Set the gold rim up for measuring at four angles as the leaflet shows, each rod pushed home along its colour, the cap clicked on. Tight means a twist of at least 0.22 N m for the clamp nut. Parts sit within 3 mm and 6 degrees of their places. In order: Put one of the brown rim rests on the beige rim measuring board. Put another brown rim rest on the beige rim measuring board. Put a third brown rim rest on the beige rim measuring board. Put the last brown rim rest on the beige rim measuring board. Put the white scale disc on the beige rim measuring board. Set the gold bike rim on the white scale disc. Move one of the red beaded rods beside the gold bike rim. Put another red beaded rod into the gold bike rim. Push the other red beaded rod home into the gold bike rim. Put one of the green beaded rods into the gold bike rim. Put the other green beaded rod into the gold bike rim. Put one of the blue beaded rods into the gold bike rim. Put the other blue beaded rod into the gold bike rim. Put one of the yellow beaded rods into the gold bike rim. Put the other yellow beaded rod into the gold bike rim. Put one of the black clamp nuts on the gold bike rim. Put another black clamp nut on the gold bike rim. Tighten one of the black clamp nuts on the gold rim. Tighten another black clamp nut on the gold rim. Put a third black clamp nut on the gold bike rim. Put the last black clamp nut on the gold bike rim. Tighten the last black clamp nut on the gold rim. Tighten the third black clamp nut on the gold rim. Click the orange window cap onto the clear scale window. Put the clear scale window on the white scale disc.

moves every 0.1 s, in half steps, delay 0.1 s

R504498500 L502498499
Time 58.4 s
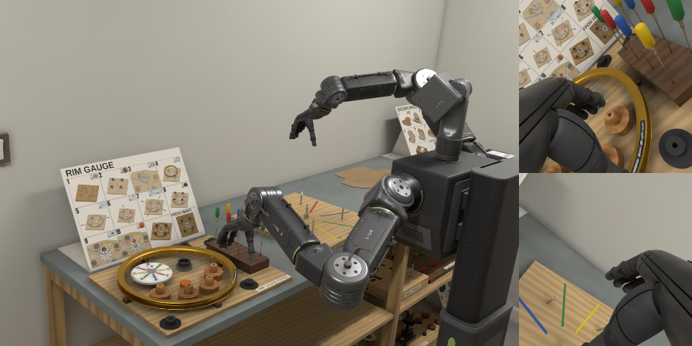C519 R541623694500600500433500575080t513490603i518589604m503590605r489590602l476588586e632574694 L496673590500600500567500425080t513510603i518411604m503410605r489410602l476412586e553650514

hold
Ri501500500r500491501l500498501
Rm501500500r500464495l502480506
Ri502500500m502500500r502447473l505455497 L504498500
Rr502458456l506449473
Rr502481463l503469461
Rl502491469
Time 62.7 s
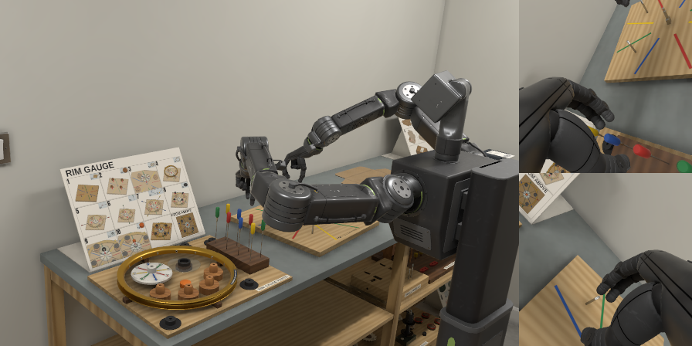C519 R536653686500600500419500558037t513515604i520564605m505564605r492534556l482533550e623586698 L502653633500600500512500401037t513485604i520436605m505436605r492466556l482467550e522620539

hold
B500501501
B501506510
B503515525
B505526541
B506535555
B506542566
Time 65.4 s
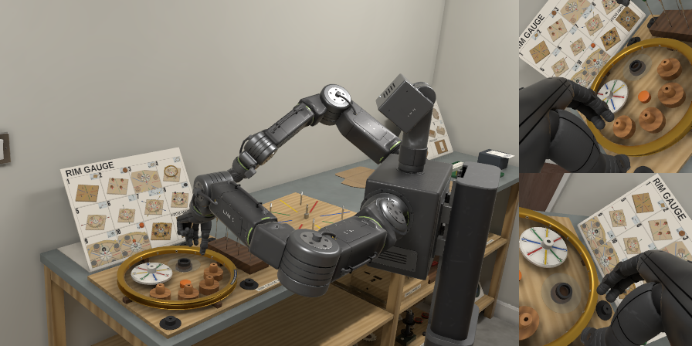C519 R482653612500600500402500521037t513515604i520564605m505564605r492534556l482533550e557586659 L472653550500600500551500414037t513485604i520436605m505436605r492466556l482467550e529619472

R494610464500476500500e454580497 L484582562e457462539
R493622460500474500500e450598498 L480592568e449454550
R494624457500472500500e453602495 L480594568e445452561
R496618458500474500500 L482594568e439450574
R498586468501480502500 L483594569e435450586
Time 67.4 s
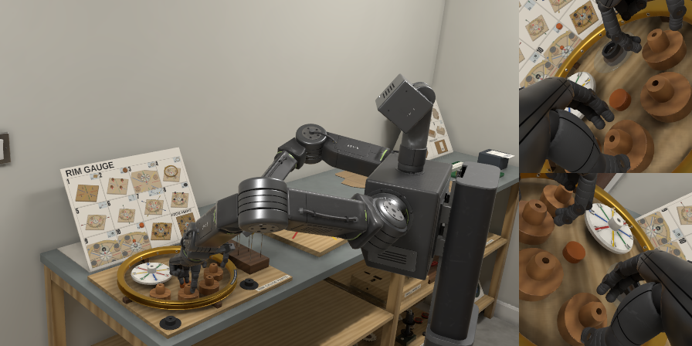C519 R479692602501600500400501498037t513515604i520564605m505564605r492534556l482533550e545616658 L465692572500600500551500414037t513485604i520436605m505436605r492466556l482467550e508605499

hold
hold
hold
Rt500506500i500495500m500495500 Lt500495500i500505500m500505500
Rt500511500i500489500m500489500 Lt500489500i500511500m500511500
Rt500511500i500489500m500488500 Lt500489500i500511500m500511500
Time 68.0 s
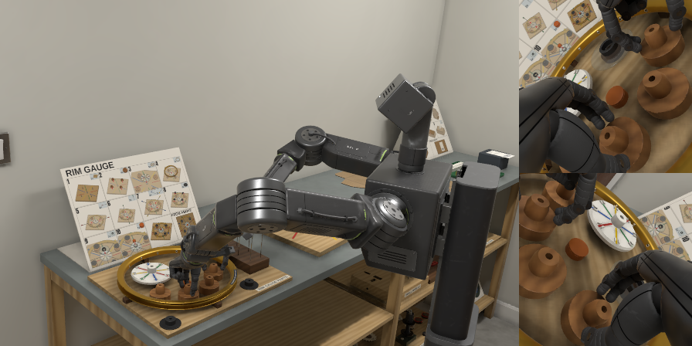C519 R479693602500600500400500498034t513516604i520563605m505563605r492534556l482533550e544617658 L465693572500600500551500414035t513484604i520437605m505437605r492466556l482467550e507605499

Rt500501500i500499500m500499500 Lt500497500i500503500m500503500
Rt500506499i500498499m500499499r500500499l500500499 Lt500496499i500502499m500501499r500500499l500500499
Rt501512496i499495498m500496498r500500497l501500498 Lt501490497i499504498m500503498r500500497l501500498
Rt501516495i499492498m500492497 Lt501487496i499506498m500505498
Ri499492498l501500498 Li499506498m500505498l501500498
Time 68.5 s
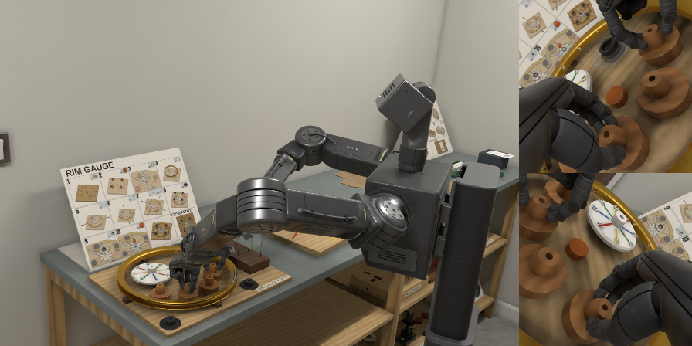C519 R479693602500600500400500498017t513525604i520555605m505555605r492534554l482533549e544617658 L465693572500600500551500414018t513475604i520445605m505445604r492466554l482467549e507605499

R504490500i499491498r500500498l501500498 L505482502t501488496i499508498m500506498r500500498l501500498
R503476501r500500498 L505454502r500500498
R503468501r500500498l500500498 L504418500t501487496m500507498r500500498l500500498
Rr500500498l500500498 L504386500r500500498l500500498
L504364500i499508498r500500498
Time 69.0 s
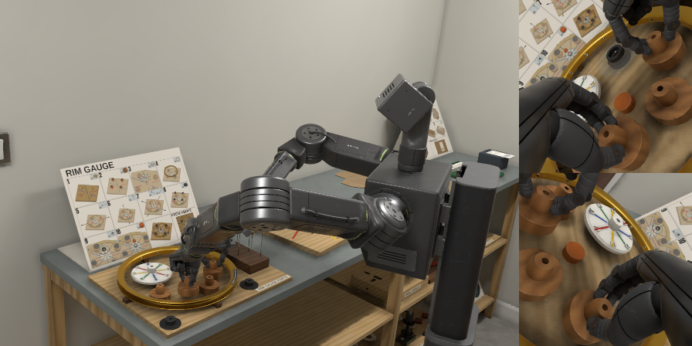C519 R479690602500600500400500498016t513525604i520554605m505555605r492534551l483533546e545616659 L465686572500600500551501414017t513475604i520445605m506446605r492466551l483467546e509604498

R504494500r500500498l500500498 L505354502r500500498l500500498
L505350502
L505348502
L505348502r500499499l500499499
Rt502514496r500501499l500501499 L505348502
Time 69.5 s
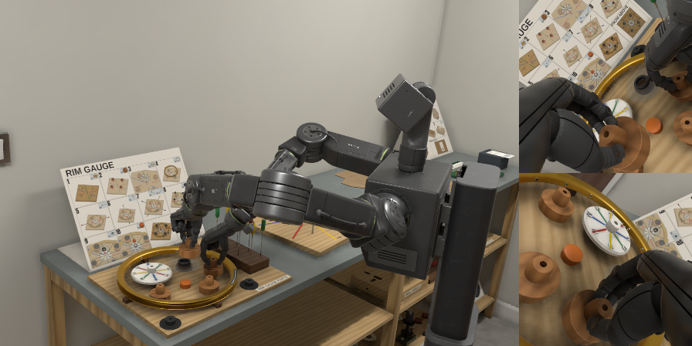C519 R479689602500600500400500498016t513525604i520554605m505555605r492533549l482533544e545615659 L465658572499600501551501414017t513475604i520446605m506446605r492467549l482467544e516597491

L503348501
L503348503
L505372502r500499499l500499500
Rr499501499l500501500 L505416502
hold
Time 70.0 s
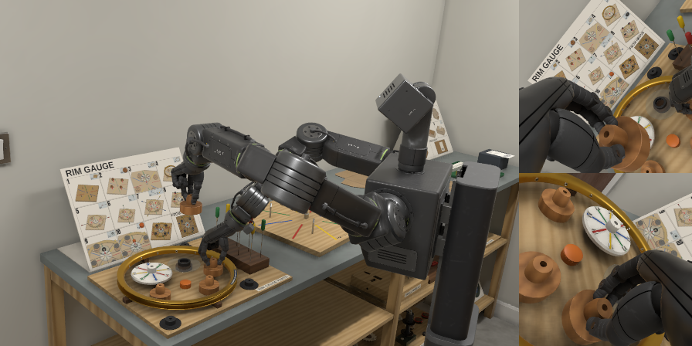C519 R479689602500600500400500498017t513525604i520554605m505555605r492534548l482534543e545615659 L465630572500600500551501414017t513475604i520446605m506446605r492465548l482466543e521590491

hold
hold
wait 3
L504498500
L503496497500498500500
L499494486503494501500
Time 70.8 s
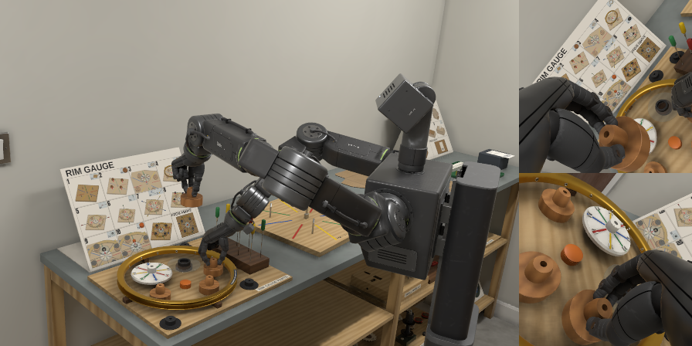C519 R479689602500600500400500498017t513525604i520554605m505555605r491535547l482535543e545615659 L465627572500600500551500414017t513475604i520446605m506446605r492465547l482465543e521588492

L494488470503490501500
L489484451503486503500e520504475
L488480432503482503500e530504467
L485478413506476504500e539506458
L486478400507472506500e547512451
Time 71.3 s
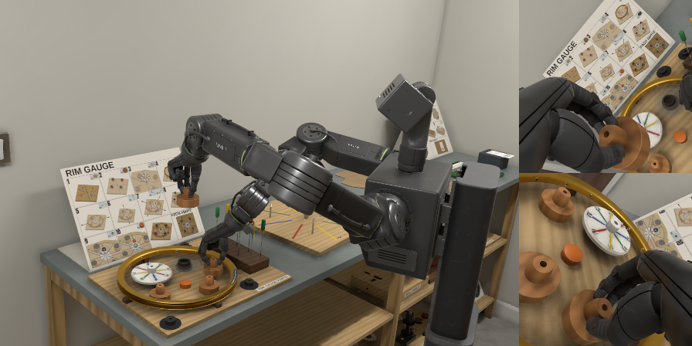C519 R479689602500600500400500498017t513525604i520554605m505555605r491535547l482535543e545615659 L463625566499600502557503418017t513475604i520446605m506446605r492465547l482465543e524589488

L487480391507470506500e551518445
L490486388506468509500e553524444
L494494388507468508500e555532444
L498506393508468510500e553542444
L501518405509472512500e549556446
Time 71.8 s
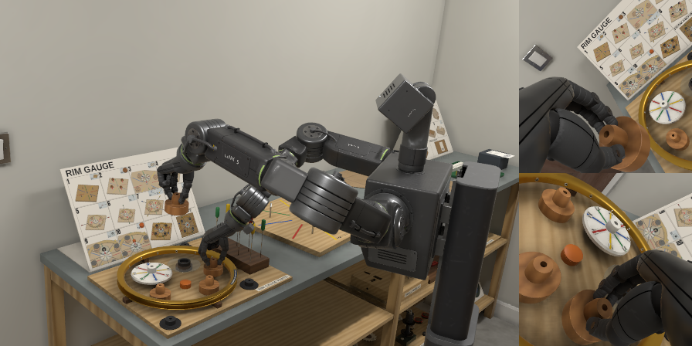C519 R479689602500600500400500498017t513525604i520554605m505555605r491535547l482535543e545615659 L460622545493600507572510431017t513475604i520446605m506446605r492465547l482465543e534593477

L503532428508478514500e531586449
L502540462509486516500e499628460
L503538492508492514500e470652478
L503526512e456646498
L503516523503502507500e463600510
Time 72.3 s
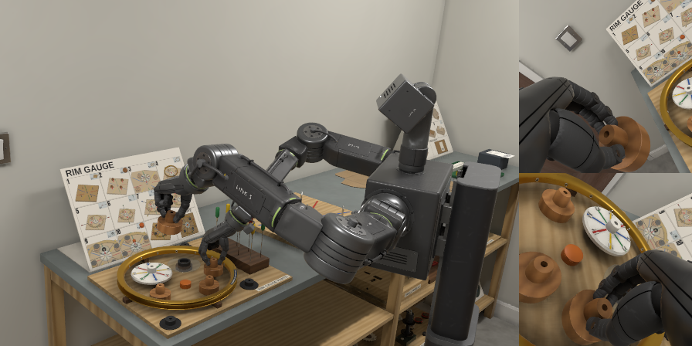C519 R479689602500600500400500498017t513525604i520554605m505555605r491535547l482535543e545615659 L459628532483598513579521443017t513475604i520446605m506446605r492465547l482465543e539613467

Re501500497 L503510535503504507500e472554511
Re501502497 L505510550504508509500e478526511
Re501502497 L508506568506512510500e472520516
Re501502497 L510502589508518510500t502487496m499506497r499499499e460520524
L511494603509522512500e450518531
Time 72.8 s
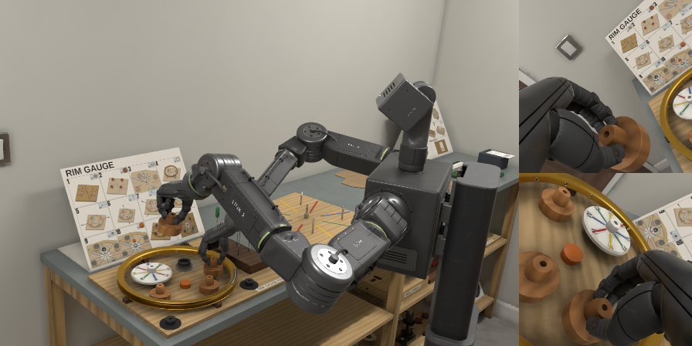C519 R479689602500600500400500498017t513525604i520554605m505555605r491535547l482535543e545615659 L459631539478596516576527441017t513475604i520446605m506446605r492465547l482465543e533625469

Re498500494 L516486614509524512500e446508537
Re498498494 L521478617509524512500e447498539
Re499500496 L528470614510524509500e451488539
L532468606510524509500e457482539
Re499500498 L532466595509522507500e462476535
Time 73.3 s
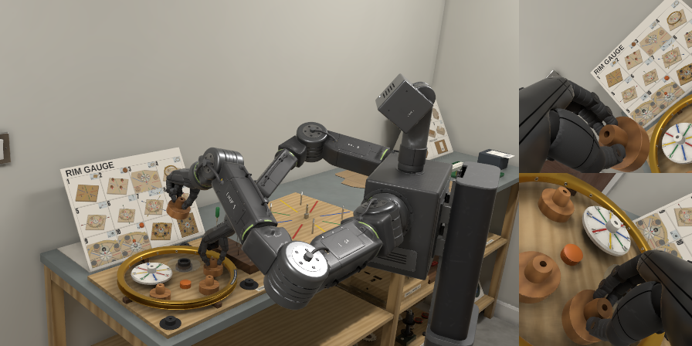C519 R479689602500600500400500498017t513525604i520554605m505555605r491535547l482535543e545615659 L461628560475594525565535432016t514475604i520446605m505447604r491464547l482465543e523627476

L528470581507518506500e469476530
L527474567507514506500e475478525
L523478551506510504500e482478520
L519482538e488482513
L513488523503504501500
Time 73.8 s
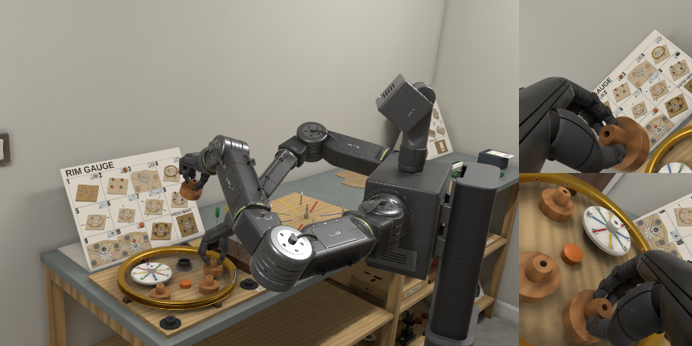C519 R479689602500600500400500498017t513525604i520554605m505555605r491535547l482535543e545614658 L467623576475591533555541427016t514475604i520446605m505447604r491464547l482465543e517622482

hold
hold
hold
R503454501 L481528518494500496500
R504408505 L458560536488498492500
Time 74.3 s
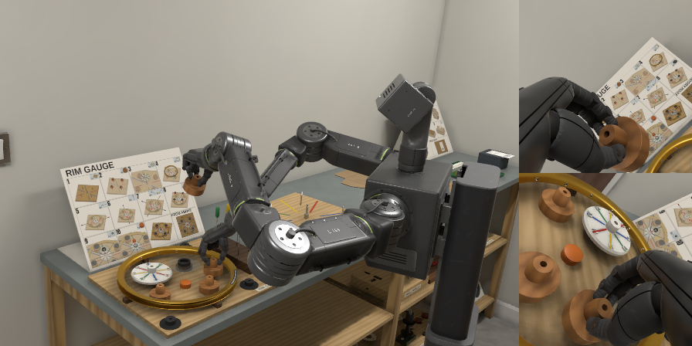C519 R479689602500600500400500498017t513525604i520554605m505555605r491535547l482535543e545614658 L468622579475591534553542427016t514475604i520446605m505447604r491464547l482465543e516621483

R506370510 L437588553481496486500
R511358522500502500500 L431600560481494484500t500486496m500505498
R519360536e541426533 L428602561481492484500
R525366552e550430545 L429602561479492485500
R536380574e561440562 L429602561479492485500
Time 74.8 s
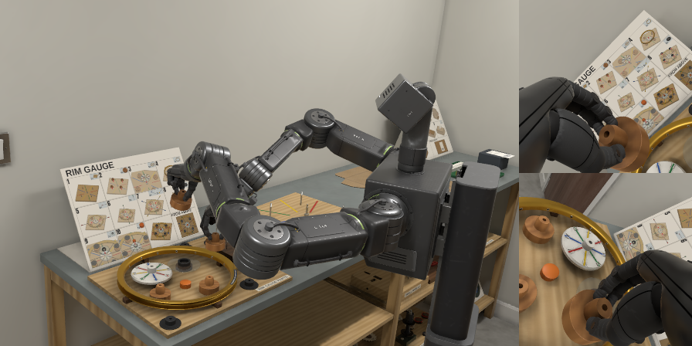C519 R480668605500600500400500499016t513525604i520554605m505555605r491535547l482535543e550603663 L457637588483595524558530424016t513475604i520446605m505446604r491464547l482465543e508623493

R544400594e569456576 L429602561479492485500
R552428613e579472589 L428604561479492485500
R554452619e581488590 L428604561479494485500
R543472591e564496569 L428602561480494487500
R528486553 L432598555480494487500
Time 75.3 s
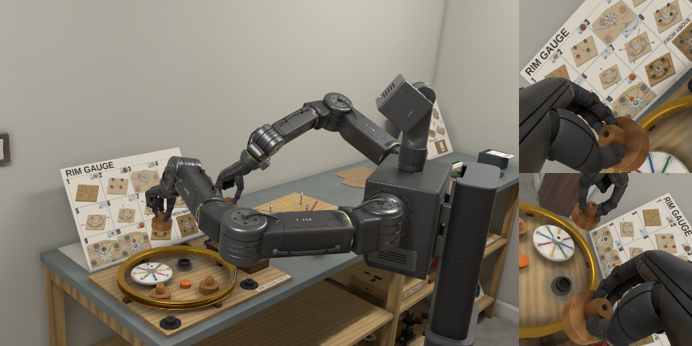C519 R488649622499600500400499499016t513525604i520554605m505555605r491535547l482535543e564594677 L443657599493599510564512424016t513475604i520446605m505446604r491464547l482465543e499627513

L451572539486494491500
L474542521
hold
hold
hold
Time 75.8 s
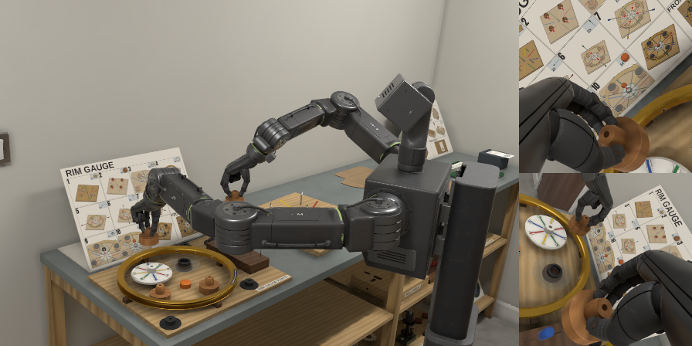C519 R491648629500600500400500499016t513525604i520554605m505555605r491535547l482535543e569594682 L434671606500600500566500425016t513475604i520446605m505446604r491464547l482465543e496631530

R503500501
hold
hold
hold
hold
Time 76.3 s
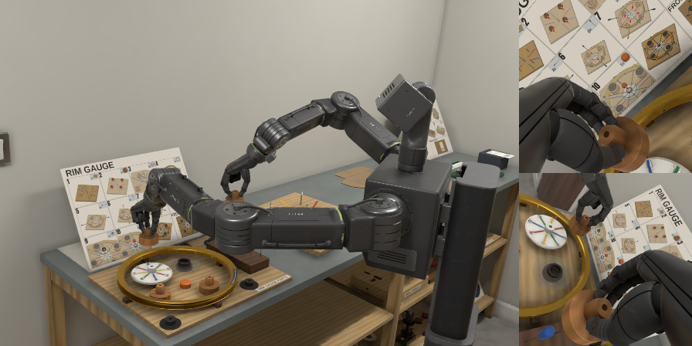C519 R491648629500600500400500499016t513525604i520554605m505555605r491535547l482535543e569594682 L434671606500600500566501425016t513475604i520446605m505446604r491464547l482465543e496631530

hold
B499498496
R502500499 B497491486
B494481471
B491471456
B488463442
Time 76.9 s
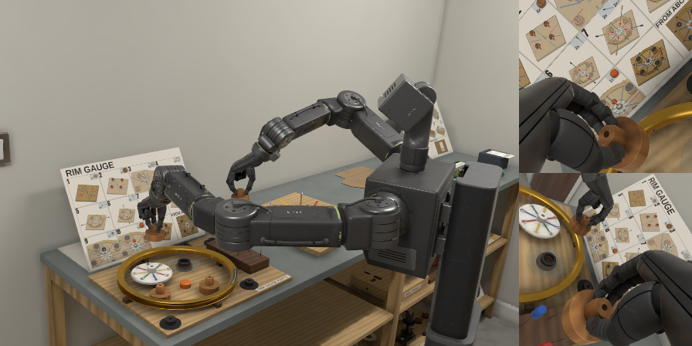C519 R496648638501600501400501504016t513525604i520554605m505555605r491535547l482535543e575594686 L438671618500600501562501422016t513475604i520446605m505446604r491464547l482465543e496631537

B486457432
Li499509497m500505499 B484453426
B483452424
Rt502513496i498491497m499494498r500501500 L502498495 B483453425
B484456429
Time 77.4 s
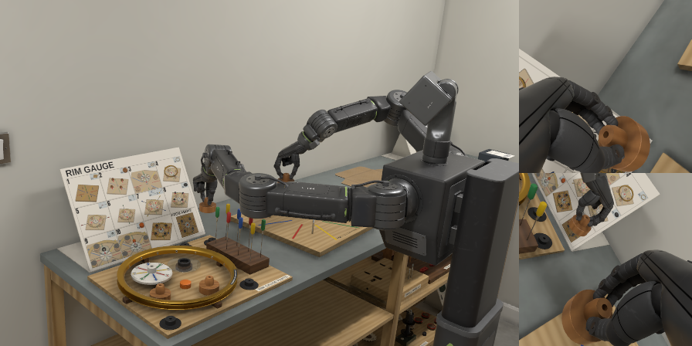C519 R534648682500600500404500529016t513525604i520554605m505555605r491535547l482535543e619594707 L472671677500600500541500409016t512475604i520446605m505446605r491464547l482465543e507631580

B486461437
B489468449
B493477464
B496487480
Lt503487496m500506497
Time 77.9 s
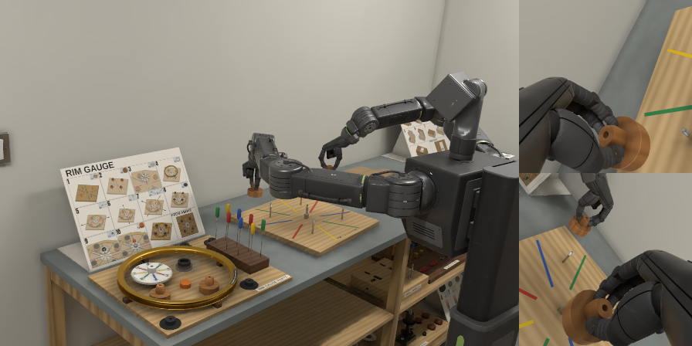C519 R568648706500600500411500546016t514525604i519554605m504554605r491536547l482535543e659594716 L507670713499600500524500403016t512475604i520446605m505446605r491464547l482465543e524631615

hold
hold
hold
hold
R528532517t500514496 L532504498500498500500
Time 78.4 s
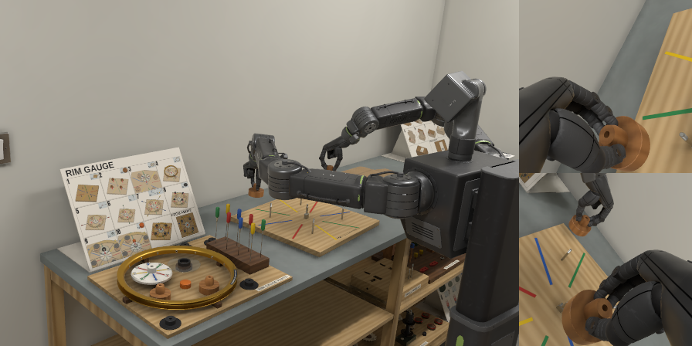C519 R567648706500600500411500546016t514525604i519554605m504554605r491536547l482535543e661594716 L507671713500600501523501403016t514475604i520446605m505447604r491464547l482465543e525631616

R547566531500502500500 L555512497500496500500
R565598543 L578520495498492501500
R574608550500504500500e560556532 L585520496499492503500
R576612551e563558529 L566514497
R573606548e559556524
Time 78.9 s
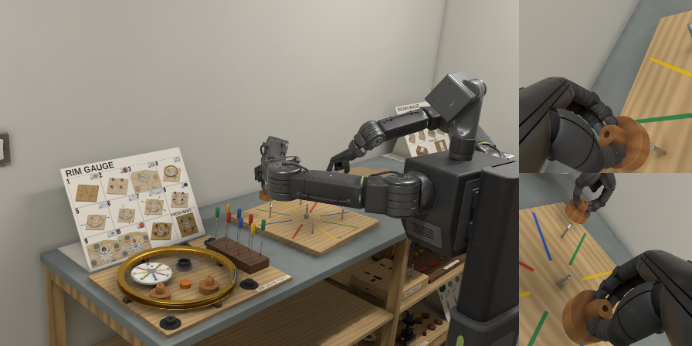C519 R577662713500600500412500548016t512525604i519554605m504554605r491536547l482535543e668600720 L518674713499600500527500404016t514475604i520446605m505447604r491464547l482465543e525631615

R554578532500502500500
Lt500486496m500504499
R513516506
hold
hold
